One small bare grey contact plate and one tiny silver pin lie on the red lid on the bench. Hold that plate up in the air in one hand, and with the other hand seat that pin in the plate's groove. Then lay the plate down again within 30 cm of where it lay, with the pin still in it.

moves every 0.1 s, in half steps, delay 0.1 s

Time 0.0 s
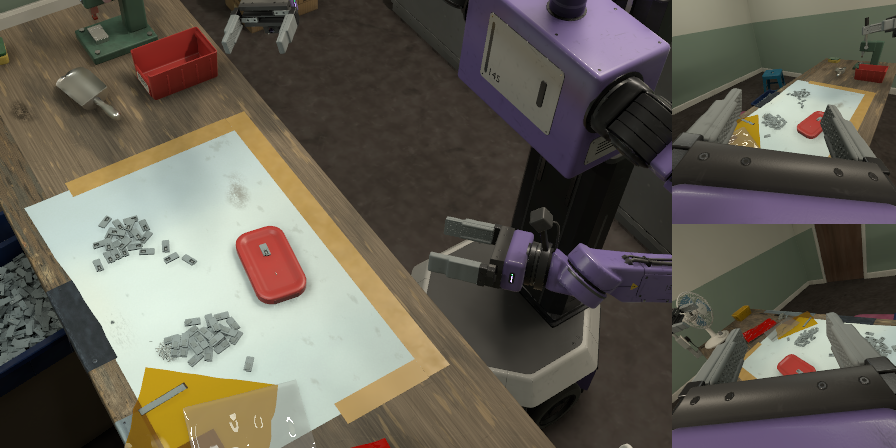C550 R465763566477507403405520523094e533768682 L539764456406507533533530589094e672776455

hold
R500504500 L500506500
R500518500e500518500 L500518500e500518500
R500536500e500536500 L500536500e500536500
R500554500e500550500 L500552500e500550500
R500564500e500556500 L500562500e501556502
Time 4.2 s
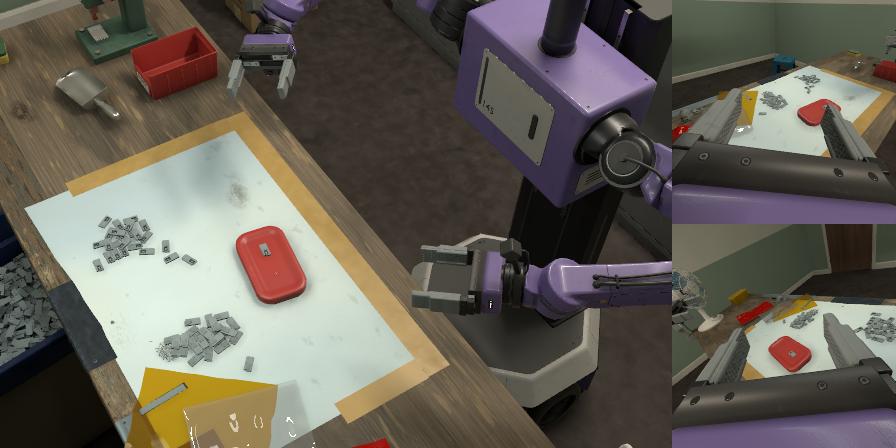C550 R465787562483510402404518519088e529786680 L534788459403512520521516596094e670771453

R501504497501500502497 L496504502502496499500e491478500
R501512488504496503500 L484512508510486493500
R501522479506492504496 L470520512519476489500
R501526473506488504500 L461526516525470484500
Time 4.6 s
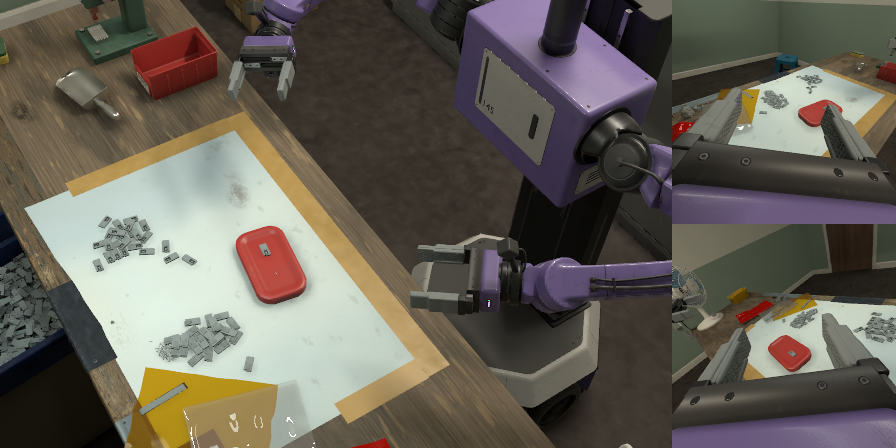C550 R466788560484512402403517517083e527785679 L531790460402514514515511598094e668769452

R500530471506488504497 L459530517527466483497
R502530471506488504500 L460532519527466483500
R502530472509488505497 L461530521527466483496e434580467
R502530472509490505500 L461530521527466483500e424566470
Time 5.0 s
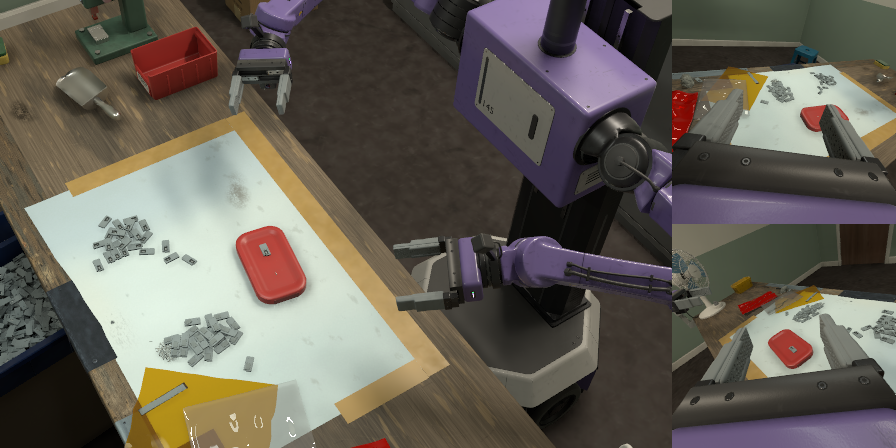C550 R466793555491515402402514511077e522782676 L524795463403523497496494600087e660783446

R502528472508490503497 L459530521527466483496e414556472
R502530472506490504500 L459532521526466481500e407552476
R502530472506488504500 L461532521526466481496e398546482
R502530471509488505500 L464532522527466483500e396544490
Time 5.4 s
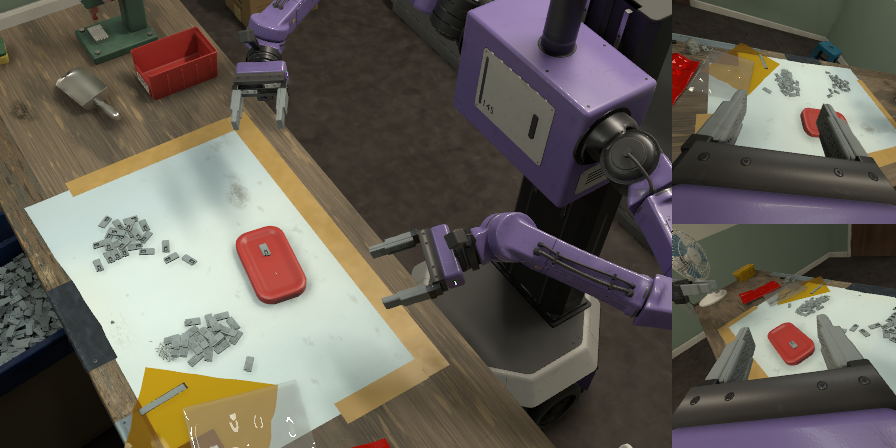C550 R466799550497519402401511505074e517779672 L517801466408535483475480595079e644792442

R500528471509488505495 L464532522527466483497
R501528473509488505500 L464532522527466483500
R502530472506488504497 L464532522527466483496
R501530473506490504500 L465532523527466483500
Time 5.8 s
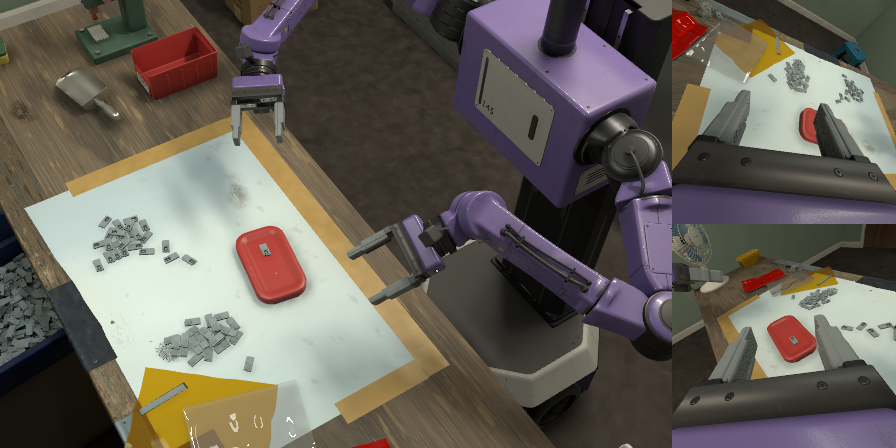C550 R466804545504524403400508498066e512776667 L511806470417548472454469583072e626798442

R502530472506490504497 L465532523527466483496
R502528472509490505500 L465532523526466481500
R502528472509488505500 L465530523526466481496
R502528472509488505500 L465530525527466483500
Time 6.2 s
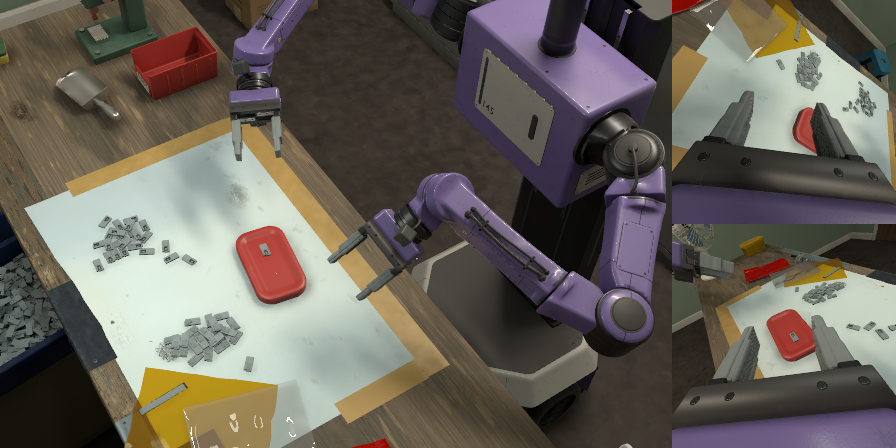C550 R467809541510529405401506492063e507775661 L505812474429562465435463566064e609799445

R501530473507488506495 L465532525527468483496
R501530473507490506500 L465532525527468483500
R501530473506490504497 L465530525527466483497
R502528472508490503500 L466530527527466483500
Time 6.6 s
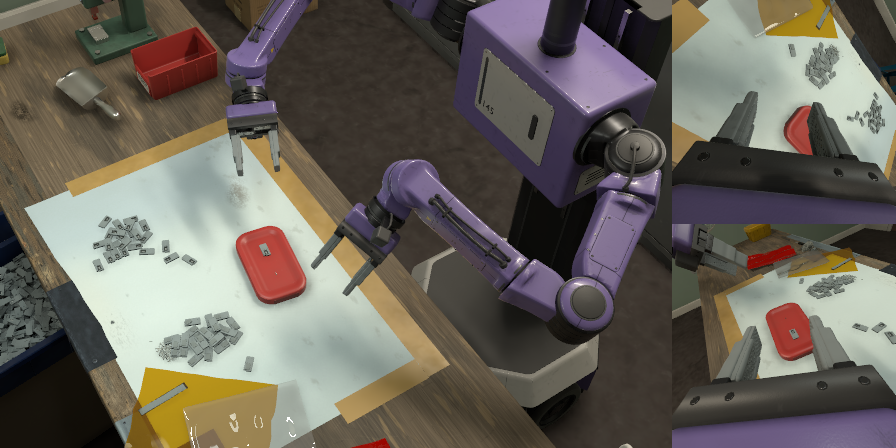C550 R467813536515533407401504486055e504774656 L499817478442573464421461548057e598798449

R502530472508488503497 L467530529527466483496
R502530472509488505500 L467530529527468483500
R501530473509488505500 L467530529527468483496
R501528473507490506500 L466530527527468483500
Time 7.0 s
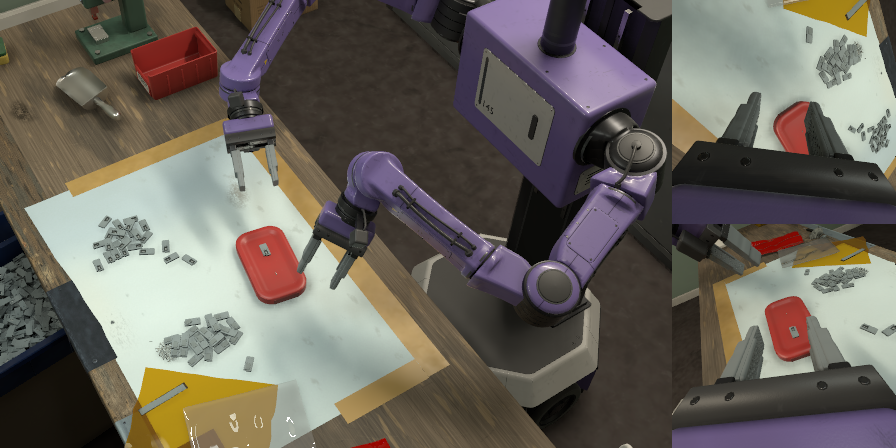C550 R467819532520537410402503479052e500773649 L493822482458584466410464524049e586797456

R501528473506490504500 L465530530527466483497
R502530472506490504500 L465528530527466483500
R502530472509488505497 L466528531528468485500
R501530473509488505500e484510457 L465528530528468485500
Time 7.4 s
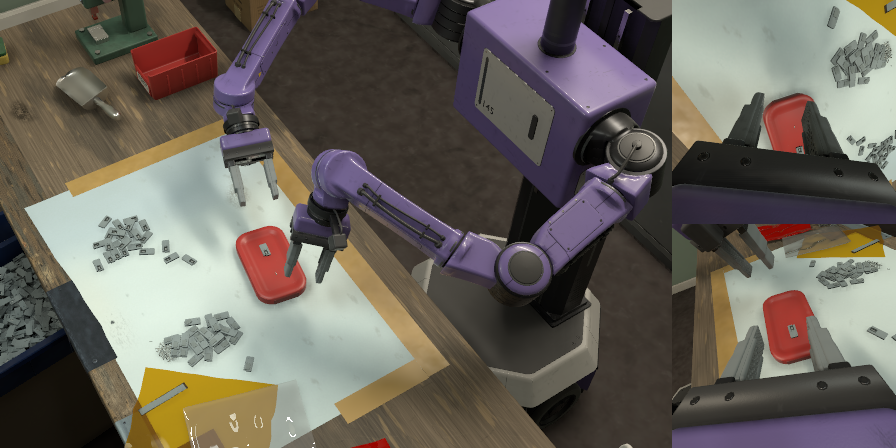C550 R467824527525541413404502473052e497773642 L487827488474593474404473500046e576797465

R501530475509488505500e487510459 L465528530528468485500e456500565
R501528475507490506500 L464528531527466483500e455496574
R501528475506490504500 L466528531525468484500
R501526475506490504500 L467524529524470484500
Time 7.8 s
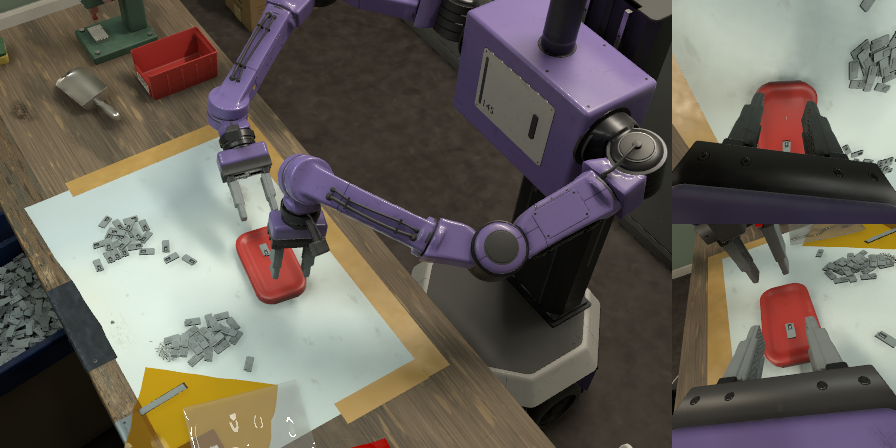C550 R467829522530546417406500466049e494774635 L481832493488598486404485476046e568796477

R501522479506492504500 L472520524521474488500
R501516484505494502500 L480514518514480493500
R500510491504496503500 L488508512509488496500
hold
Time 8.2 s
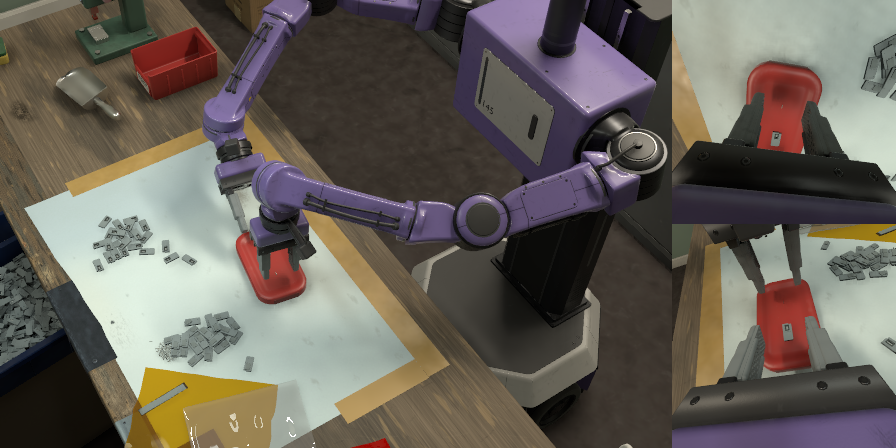C550 R467833519534550420408500461049e493775628 L476836497497600497408496461046e561792491

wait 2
L500500500
hold
R502500499500500500488 L500500500500500500488
R504508494 L500508500502500499500
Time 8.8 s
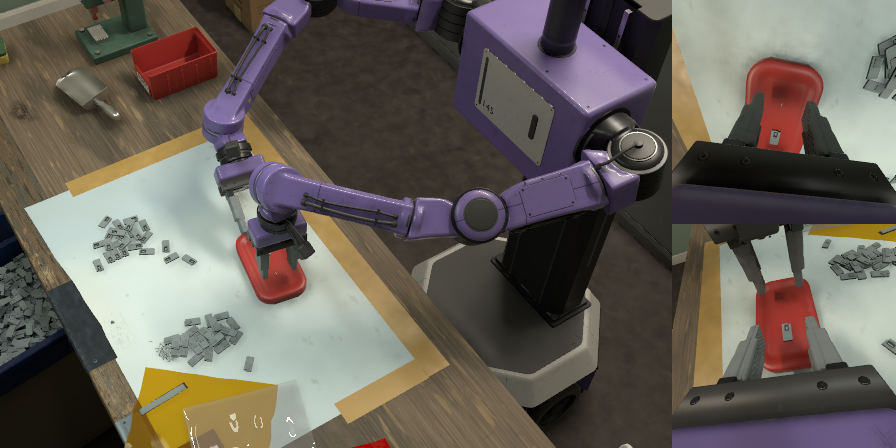C550 R467833519534550420408500461049e493775627 L476836497497600498408496460046e561791492

R507518486499500498484 L500520500503500496482
R508528481 L501530497502500495500
R508532479 L501534497502500495500
R505528487 L502528499
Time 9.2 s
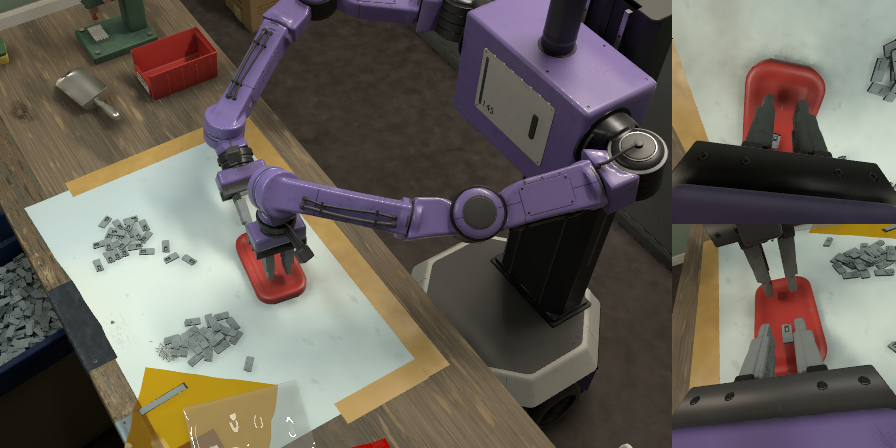C550 R468836516534550420408500461026e492778625 L476840497499600499408499460024e560791494

R503520492 L500520500
R501510497
hold
hold
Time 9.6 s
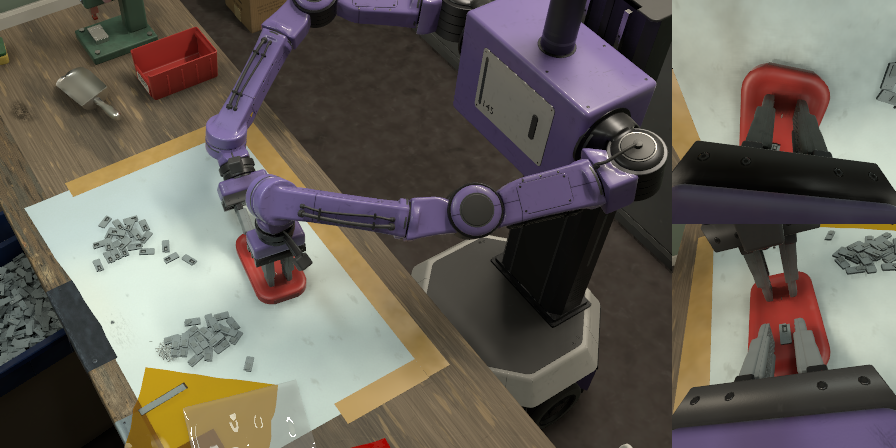C550 R469839515534550420408500461026e492779623 L476843497500600499408500460024e560792495

hold
L500502500
hold
R500500500
hold
hold
R500500500500500500481 L500502500500500500476
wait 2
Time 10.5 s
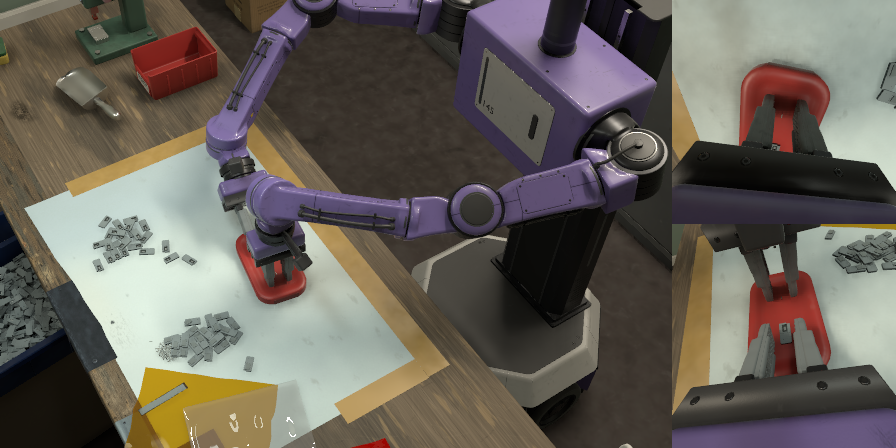C550 R469840515534550420408500461022e492779623 L476843497500600499408500460025e560792495

hold
hold
hold
hold
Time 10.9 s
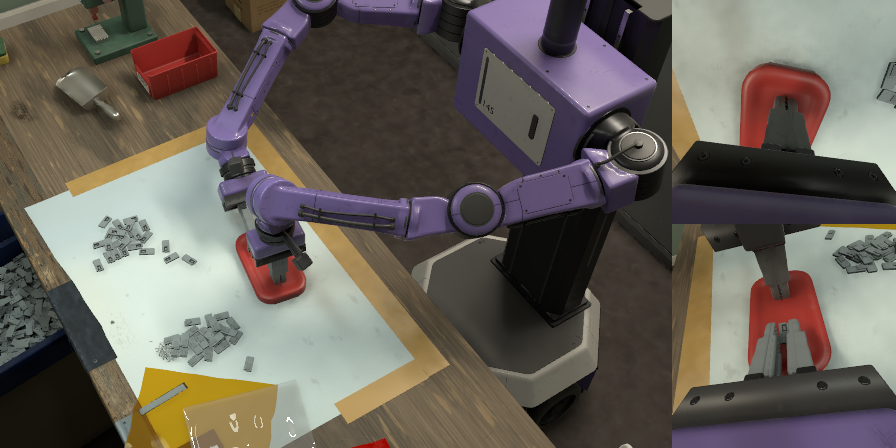C550 R469840515534550420408500461013e492779623 L476843497500600499408500460001e560792495

hold
R500482500 L502480499
R501464497 L503454496
R507436488 L511416486503500501500
R516420477 L519390475505500502500
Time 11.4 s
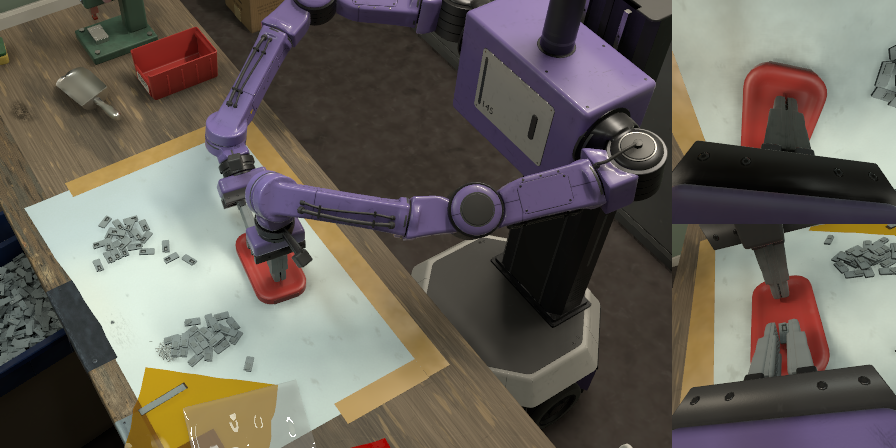C550 R469834514534550420408500461013e492776624 L477837497500600499408500460001e560790493

R525412464 L527376463508500503500
R529414458 L529378462508500503500
R529424458e505464487 L516408486
R523436465 L501442515505502502500
